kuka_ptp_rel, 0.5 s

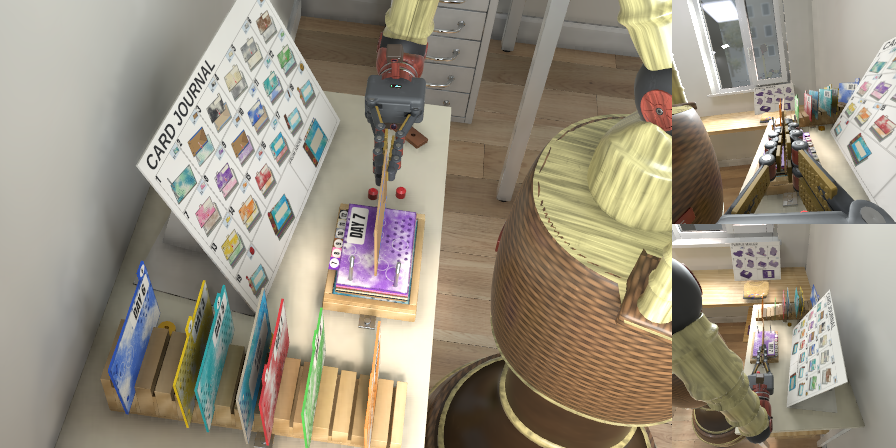R joints 23 39 43 90 49 95 11, 384 79 911, -31 95 -1, 95 30 -8, 2. Torso joints 220. Camera 99 953 1876, 24 -59 -77, -90 -43 5

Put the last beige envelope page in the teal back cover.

PTP_REL {A1 -0.33, A2 -1.77, A3 -4.81, A4 5.59, A5 0.33, A6 -3.58, A7 43.10}
GRIP(0.0)
